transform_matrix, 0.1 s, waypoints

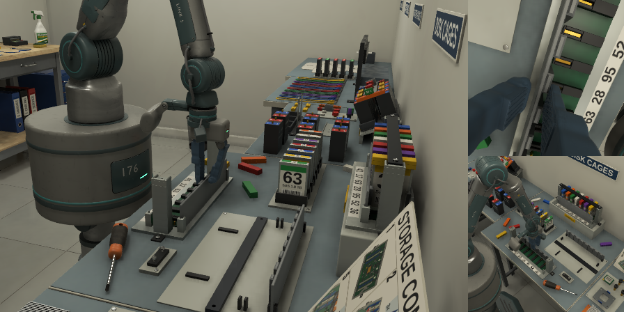R 417 -21 921, 0 -1 -100, -96 -27 0, 18. Base. Camera 1017 -831 1343, -50 79 -34, 84 54 2
matrix: 0.266 -0.964 -0.001 0.417 -0.964 -0.266 -0.009 -0.021 0.009 0.003 -1.000 0.921; gripper: 0.018
base: 0.000 0.000 0.000

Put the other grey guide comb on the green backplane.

matrix: 0.266 -0.964 -0.002 0.440 -0.964 -0.266 -0.018 -0.032 0.016 0.007 -1.000 0.960
